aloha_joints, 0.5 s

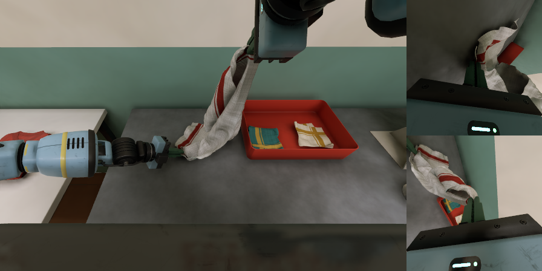R joints 134 30 -78 120 -105 100 -4, 472 -94 435, 70 0 -71, 71 1 70, 2. L joints 93 46 -111 104 -121 8 -65, 493 94 24, 35 -72 -60, 49 -40 77, 2. Torso joints 453. Base. Head 0 52. Camera 161 0 561, 62 0 -79, 0 -100 0
[1.629, 0.805, -1.934, 1.807, -2.109, 0.142, -1.135, 0.02, 2.345, 0.531, -1.356, 2.092, -1.837, 1.744, -0.076, 0.02, 0.453, 0.000, 0.000, 0.000, 0.001, 0.906]

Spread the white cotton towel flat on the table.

[1.539, 0.870, -1.771, 1.890, -2.228, 0.280, -1.063, 0.05, 2.304, 0.584, -1.310, 2.086, -1.798, 1.709, 0.006, 0.00, 0.453, 0.000, 0.000, 0.000, 0.002, 0.906]
